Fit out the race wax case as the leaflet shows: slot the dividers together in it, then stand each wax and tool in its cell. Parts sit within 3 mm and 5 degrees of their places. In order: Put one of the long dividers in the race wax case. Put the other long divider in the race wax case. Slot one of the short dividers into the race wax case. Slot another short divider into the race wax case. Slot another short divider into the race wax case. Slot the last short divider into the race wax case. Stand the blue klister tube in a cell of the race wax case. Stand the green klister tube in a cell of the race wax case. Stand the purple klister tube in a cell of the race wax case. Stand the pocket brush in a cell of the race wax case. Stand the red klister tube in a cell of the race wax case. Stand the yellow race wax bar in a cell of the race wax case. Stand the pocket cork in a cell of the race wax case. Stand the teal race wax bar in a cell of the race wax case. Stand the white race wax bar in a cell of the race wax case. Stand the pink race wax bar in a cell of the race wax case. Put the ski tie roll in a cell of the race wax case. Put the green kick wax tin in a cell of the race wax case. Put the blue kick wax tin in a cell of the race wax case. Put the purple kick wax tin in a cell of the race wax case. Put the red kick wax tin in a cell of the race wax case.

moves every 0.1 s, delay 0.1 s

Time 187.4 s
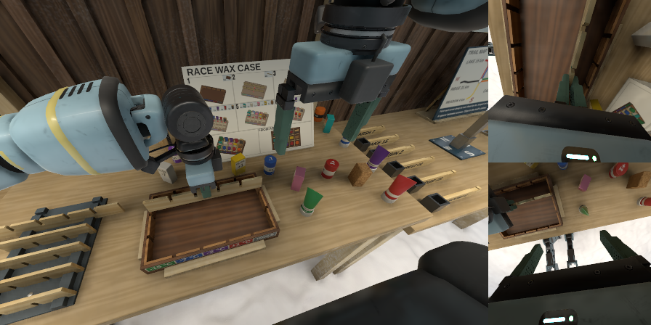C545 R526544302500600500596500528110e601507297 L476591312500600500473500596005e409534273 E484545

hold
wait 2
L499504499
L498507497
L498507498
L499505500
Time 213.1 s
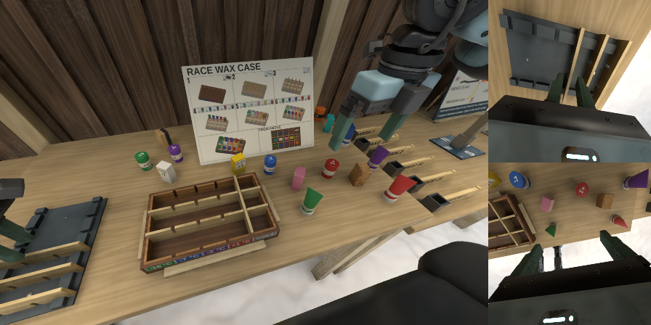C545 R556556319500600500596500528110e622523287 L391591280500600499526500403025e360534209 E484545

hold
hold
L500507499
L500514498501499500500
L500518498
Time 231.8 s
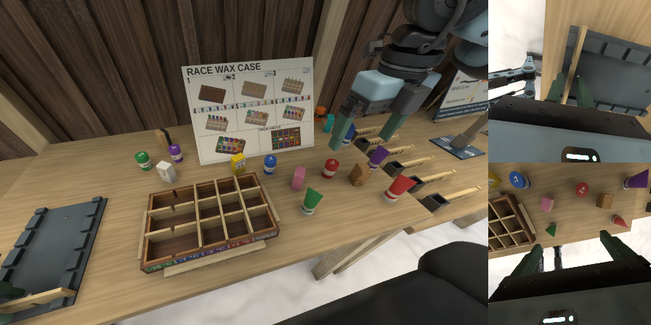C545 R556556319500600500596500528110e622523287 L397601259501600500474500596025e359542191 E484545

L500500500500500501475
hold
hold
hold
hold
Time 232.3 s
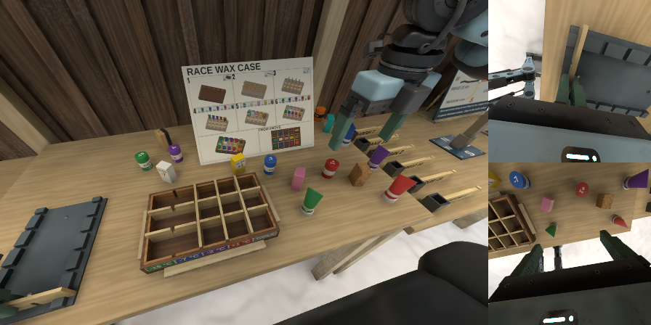C545 R556556319500600500596500528110e622523287 L397601259500600500474500596005e359542191 E484545

hold
R506503511500507500460 L500492500
R513506523500514500460 L502484501500502500500
R521510534500521500460 L510478507500509500500
R526513542501527500500 L520476513499518500500
R528515546501529500500 L530480520499525500500
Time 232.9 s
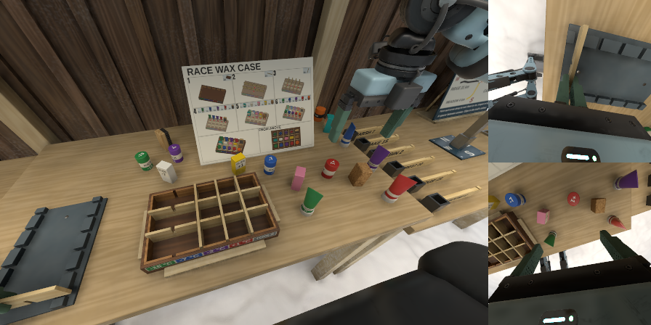C545 R561558328500600499600500509110e623525287 L398595260500600501479499598005e359541193 E484545

R528514547501530500460e498504503 L538486525500529499500e505487550
R528514547500530500460e492500508 L541491527500530499500e509486553
R528514547500530500460 L541493527500530500500e513487554
R528514547501530499472 L541494527500530500500
R528514547501530499500 L541493528501531499500
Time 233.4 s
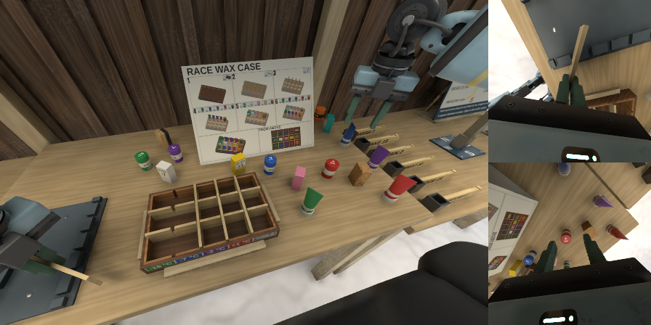C545 R577566355499600499586500450037e618527293 L421587274500600499537501593005e364533226 E484545

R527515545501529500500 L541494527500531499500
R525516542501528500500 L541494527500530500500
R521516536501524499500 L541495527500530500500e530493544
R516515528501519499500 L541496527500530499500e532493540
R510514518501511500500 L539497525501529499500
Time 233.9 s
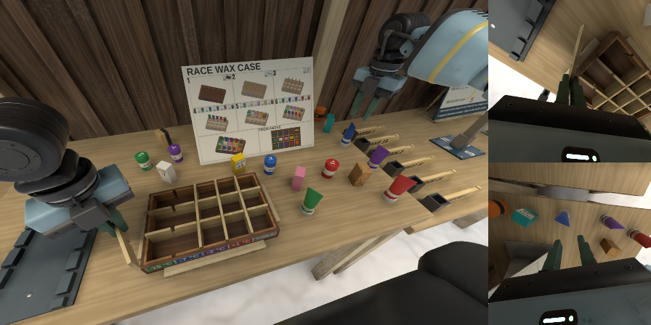C545 R591575377500600500552500414030e604529303 L443584289500600499582501557005e379530251 E484545

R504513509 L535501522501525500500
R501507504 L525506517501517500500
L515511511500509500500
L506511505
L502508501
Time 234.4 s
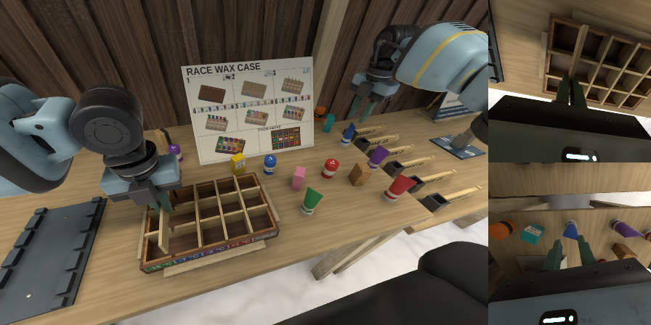C545 R593579381500600500546500411030e602531305 L457587299500600499596500526005e390532261 E484545

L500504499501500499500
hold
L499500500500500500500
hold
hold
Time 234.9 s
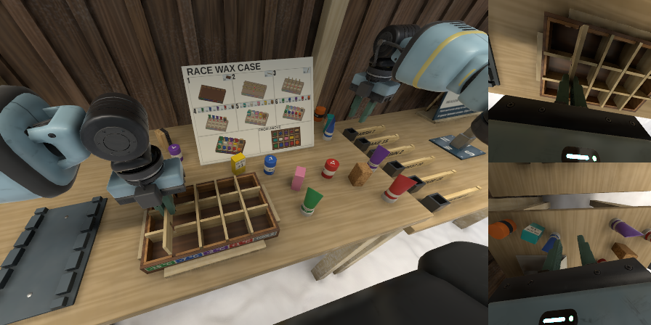C545 R593579381500600501546501411030e602531305 L457588299500600500597500526005e390533261 E484545

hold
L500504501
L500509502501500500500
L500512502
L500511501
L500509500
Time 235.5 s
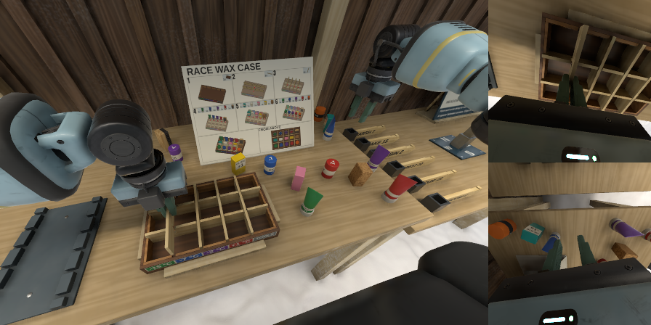C545 R593579381500600501546501411030e602531304 L457592299500600501597500526005e389535261 E484545

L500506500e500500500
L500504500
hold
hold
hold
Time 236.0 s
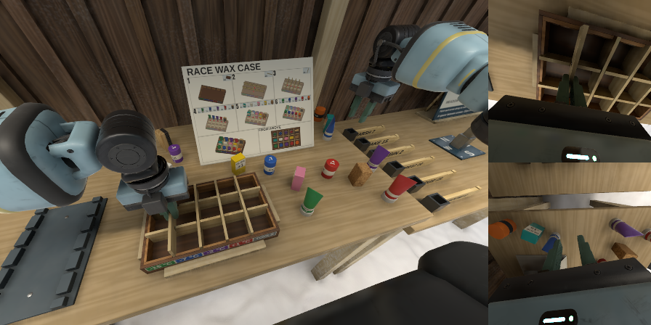C545 R593579381500600501546501411030e602531305 L458595299500600501597500526005e390536262 E484545

R491500506502490496500 L499506500
R482500514504480492500 L499513500
R477500518506475491500 L499516501500500499500
R477500518507474492500 L499513501
R481500515506479494500 L500508501
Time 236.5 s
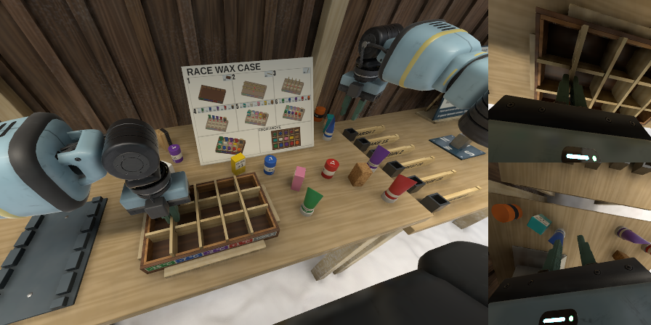C545 R586579386508599507567500425030e598530307 L457599299501600500597499526005e389539261 E484545

R486500511505485496500 L499506501500500501517
R493500506503492498500
R498500502501497499500 L500504501500500500500
L501500500
R500500500
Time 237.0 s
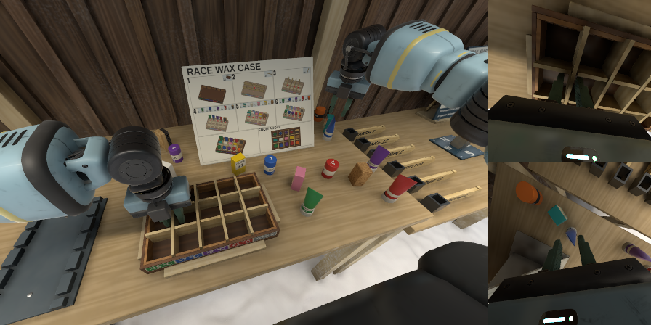C545 R580579391512598517583499444030e595530308 L457602299501600500596499526022e389540261 E484545

hold
hold
R500500500
hold
hold
R500504500500490500500
